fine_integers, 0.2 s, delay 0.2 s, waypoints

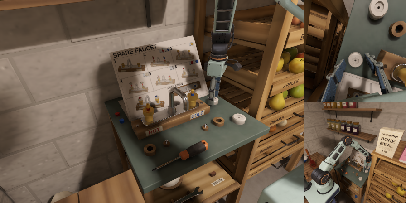R 552 -168 30, 1 0 -100, -56 83 -1, 67. Base. Camera 24 357 474, 78 -32 -54, -43 -90 -8
55211,-16818,2952,-9196,29991,-74,6738,0,0,0

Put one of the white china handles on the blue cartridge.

55237,-16739,2596,-9301,29968,-128,6738,-8,-7,0
